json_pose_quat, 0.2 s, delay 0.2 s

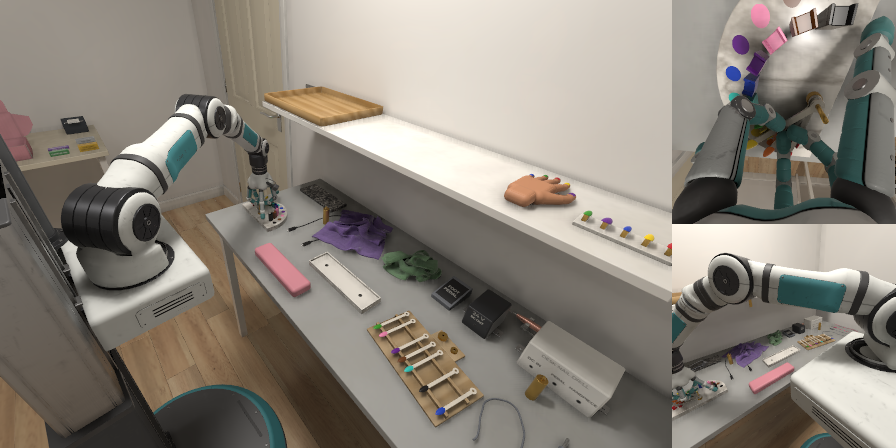R 601 438 38, -1 1 -100, -65 76 1, 7, tips 0 -11 133, 107 -35 135, 7 9 132, -7 9 132, -103 -34 136. Base. Camera 17 -599 745, 58 59 -57, 73 -68 4
{"arm": {"position": [0.601, 0.438, 0.038], "rotation": [0.003, 0.347, -0.938, -0.005], "gripper": 0.007, "thumb": [0.000, -0.011, 0.133], "index": [0.107, -0.035, 0.135], "middle": [0.007, 0.009, 0.132], "ring": [-0.007, 0.009, 0.132], "little": [-0.103, -0.034, 0.136]}, "base": [0.000, 0.000, 0.000]}

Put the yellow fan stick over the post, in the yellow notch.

{"arm": {"position": [0.601, 0.437, 0.034], "rotation": [0.002, 0.347, -0.938, -0.005], "gripper": 0.003, "thumb": [0.000, -0.009, 0.132], "middle": [0.006, 0.008, 0.131], "ring": [-0.006, 0.008, 0.131]}}
